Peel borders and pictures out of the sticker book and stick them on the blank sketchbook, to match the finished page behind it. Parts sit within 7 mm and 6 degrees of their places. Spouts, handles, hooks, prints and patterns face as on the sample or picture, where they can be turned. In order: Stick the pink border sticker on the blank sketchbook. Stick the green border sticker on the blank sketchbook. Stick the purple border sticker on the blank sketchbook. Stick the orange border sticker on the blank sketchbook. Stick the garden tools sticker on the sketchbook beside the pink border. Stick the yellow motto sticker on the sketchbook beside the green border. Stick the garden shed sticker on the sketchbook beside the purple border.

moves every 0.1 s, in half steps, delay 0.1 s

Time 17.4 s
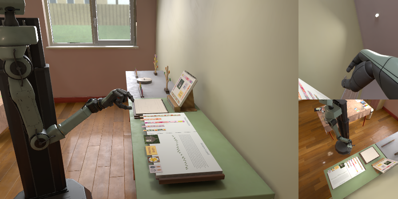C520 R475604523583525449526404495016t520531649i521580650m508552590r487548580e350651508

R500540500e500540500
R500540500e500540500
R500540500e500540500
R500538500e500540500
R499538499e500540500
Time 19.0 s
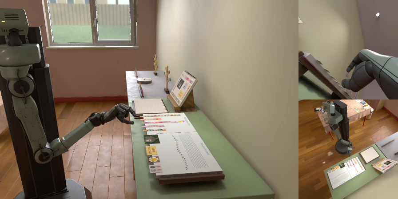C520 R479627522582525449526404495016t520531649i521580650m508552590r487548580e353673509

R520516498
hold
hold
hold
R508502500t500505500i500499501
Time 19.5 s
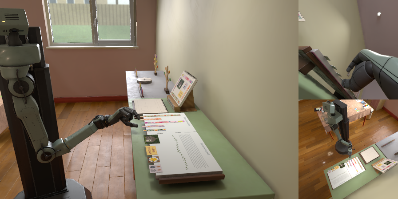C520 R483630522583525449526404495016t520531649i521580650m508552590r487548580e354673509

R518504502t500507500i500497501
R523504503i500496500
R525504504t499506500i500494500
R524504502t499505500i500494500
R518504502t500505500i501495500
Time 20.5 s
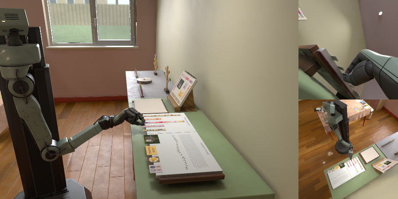C520 R490631523583525449526404495000t519547649i522567651m508552590r487548580e360672512

Rt500506498i501493498m500500498r500500498
Rt501510496i502490496m500499496r500500496
Rt501511496i502489496
Ri502489496m500500496r500500496
Rm500500496r500500497
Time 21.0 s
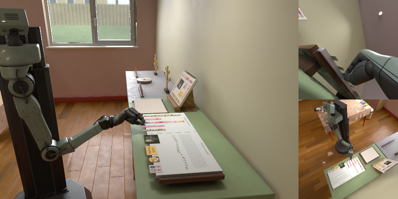C520 R490631523583525449526404495000t520550648i522565650m508552586r487548576e360672512

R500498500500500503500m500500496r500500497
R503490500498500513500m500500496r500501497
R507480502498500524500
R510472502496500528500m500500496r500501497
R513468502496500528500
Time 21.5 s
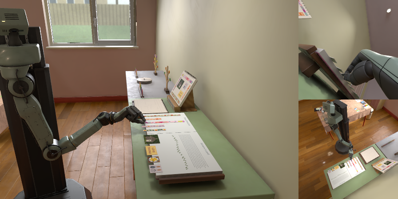C520 R491628523579534449538408497000t519550648i522565650m508552580r487549572e362672513

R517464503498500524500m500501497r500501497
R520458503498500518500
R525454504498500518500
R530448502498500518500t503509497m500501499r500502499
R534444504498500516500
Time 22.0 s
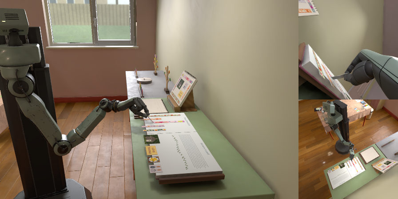C520 R498617524569550447558418499000t518550648i522564650m508553577r487551568e378666521

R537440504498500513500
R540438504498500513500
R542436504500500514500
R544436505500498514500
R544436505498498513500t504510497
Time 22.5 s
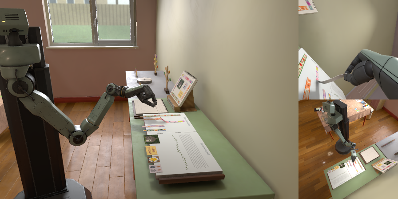C520 R509601525562558447568427500000t518550648i523564650m508554576r487552568e399653529

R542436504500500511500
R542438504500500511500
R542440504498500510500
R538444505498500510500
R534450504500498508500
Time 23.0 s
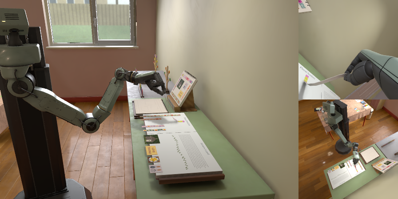C520 R520585527555564445576435501000t519549649i523564650m508554576r487552568e417635534

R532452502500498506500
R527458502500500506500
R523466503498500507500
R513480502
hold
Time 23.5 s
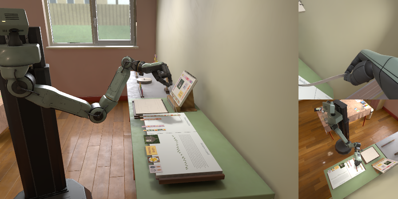C520 R527575527551566445580440502000t519550649i523564650m508554576r487552568e425623536

R500500500
hold
R500496506500498500500
R496482528500488500500
R491466555499478501500
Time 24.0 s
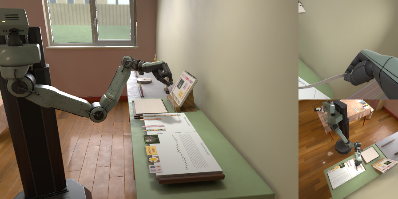C520 R527573530553566447580440505000t519550649i523564650m508554576r487552568e426622537

R489462573497472503500t505511497i501491497
R489468582497470503500
R491482583499468501500
R491494583499468501500
R491500583497466503500
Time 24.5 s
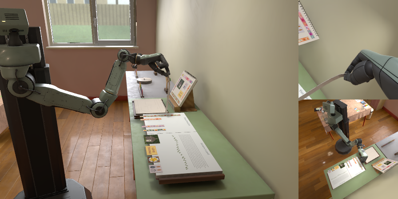C520 R525566553565566462576442529000t519550649i522565650m508554576r487552568e425618543

R490502586497466503500
R490502589499466501500
R492504590499464501500
R490504592498462504500
R492504590498462504500
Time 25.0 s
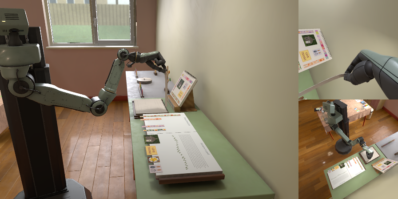C520 R522567576572567480565445552000t519550649i522565650m508554576r487552568e424617546

R492502590499464501500
R492502590499464501500
R492504590497464503500
R493506589497464503500
R495504585500466503500
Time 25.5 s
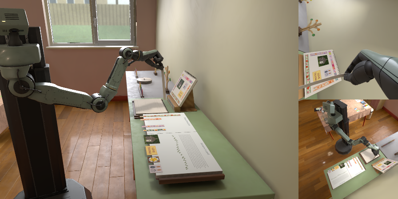C520 R520568605573568505543449574000t519550649i522565650m508554576r487552568e424612551

R495504582500466503500
R493504580499466501500
R494506578499468501500
R495506573500472503500
R498506568500472503500
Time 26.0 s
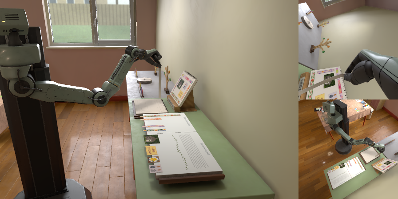C520 R517570627567570524521451585000t519550649i522565650m508554576r487552568e426604554

R498508565499472501500
R498512565499474501500
R497518564499476501500
R497522558499478501500
R499526542500482503500
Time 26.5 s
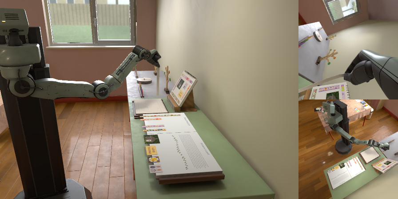C520 R516573644559572536503453588000t519550649i522565650m508554576r487552568e427595557

R499528525501488501500
R503530497500494500500
R504532472
R507524452
R507518444497500500500
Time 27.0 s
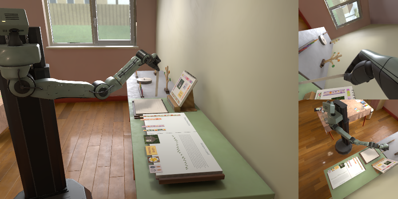C520 R516581644556573540496454589000t519550649i522565650m508554576r487552568e428597555

R509514439
R507516438494500500500
R507524438492500500500
R506530439492500500500
R507538441492500500500
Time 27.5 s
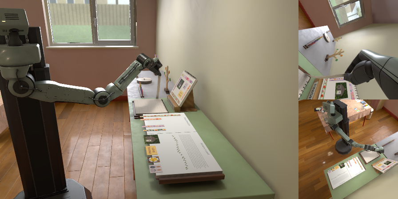C520 R519587626557574536496459591000t519550649i522565650m508554576r487552568e429605546

R507542444493500501500
R506542451494500500500
R504536460
R502520479497500500500
R500506494
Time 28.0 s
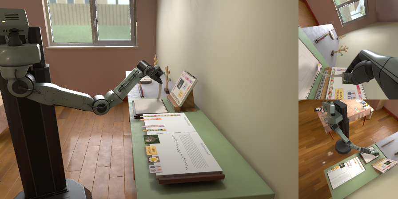C520 R520597615557575533496463593000t519550649i522565650m508554576r487552568e429613540

hold
R500500500
hold
R500502497
R500510492
R499532479494500500500
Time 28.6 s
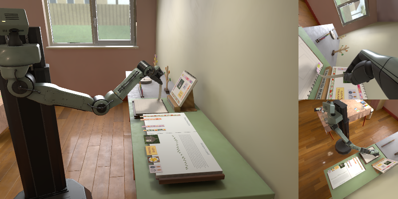C520 R520597614557575533496463593000t519550649i522565650m508554576r487552568e429613539

R502552468489500500500
R504558463484500498500
R504554463482500498500
R504552463479500498500
R504556463477500497500
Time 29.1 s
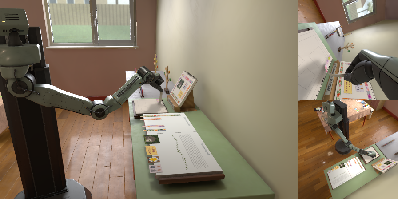C520 R521611605558578523495475597000t519550649i522565650m508554576r487552568e427620536

R504566463473500498500
R505576465470500498500
R502564476479500498500
R500542489487500498500
R500528494492500500500
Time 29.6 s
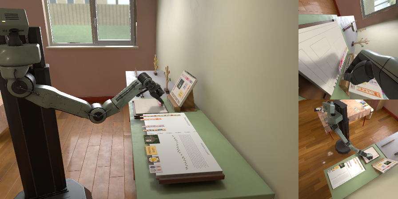C520 R522629596560580506495496600000t519550649i522565650m508554576r487552568e424625535

R500520494494500500500
R500512497
hold
hold
R500502500496500498500t505509497i501491497
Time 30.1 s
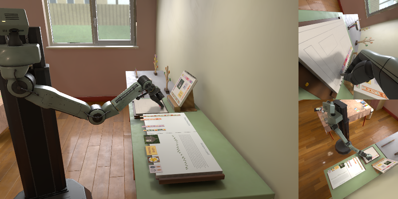C520 R523633595560580503494500600000t520550649i522565650m508554576r487552568e424625535

R500504500493500498500t504507498i501493498
R499506501492500500500t503505498i501494498m500500501r500499501
R499510501489500500500t502504499i501495499m500500502r500499502
R499518501487500498500i500496499m500499503r500498503
R501524501486500500500t502504499m500499504r500499503
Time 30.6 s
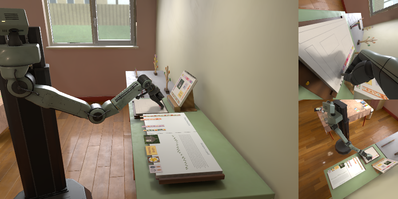C520 R522633595561579498494506600000t519549649i522565650m508554577r487551569e424624537

R501528504486500500500t503503499m500499504r500499503
R500530506486502500500i501496499m500500504r500499503
R501528501490502501500t504500500m500500503r500499503
hold
Rm500500502r500500502
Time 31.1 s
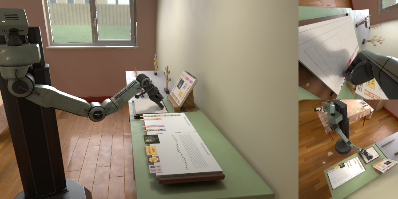C520 R522636597563577490495517598000t515553647i522567651m508553583r487549574e423624541

hold
Rt503499501i500496499
Rt501500500i500499499m500500499r500500499
R505514490t500501500i500501500
R503514489t500500499
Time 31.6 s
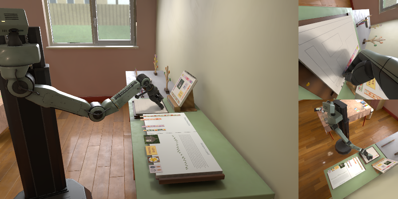C520 R522636596563577490495517598000t516552647i522568651m508553584r487549575e423624540

R503514489t500498500i500501500
R505516490
R503516489t500495501i500502500
R503516489t502489502i500505499m500500502r500500502
R503516489t504482502i500508498m500500503r500499504
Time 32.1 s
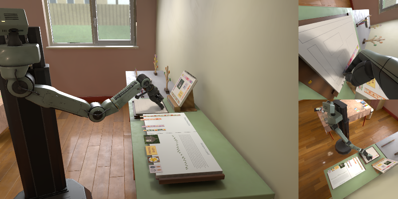C520 R522636595563577490495517598000t515552646i521571652m508553583r487549574e423624540

R505516490t506478501i499510497m500499504r500499504
R503514492t506479500i499511497m500500503r500500503
R502512490t504483499m500500503r500500502
R499510487t502486500i499510501
R498510486t499500501i499507503
